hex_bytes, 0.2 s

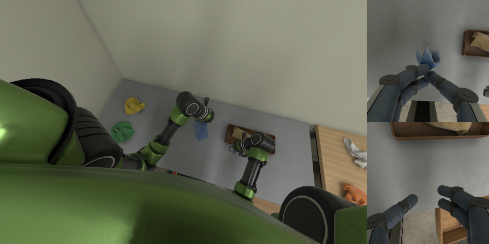R 329 798 160, 25 97 -7, 93 -26 -26, 30, tips 0 -24 146, 12 23 146, -12 23 146. L 101 645 302, 7 97 24, 96 0 -30, 0, tips 0 6 146, 12 -6 147, -12 -5 147. Base. Head 18 66. Camera 1823, 0 91 41, 100 0 0

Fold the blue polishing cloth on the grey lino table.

800800800800800800C29800800800800800800800800800800800800800800800FFF800800800800800800800800800800800800800800
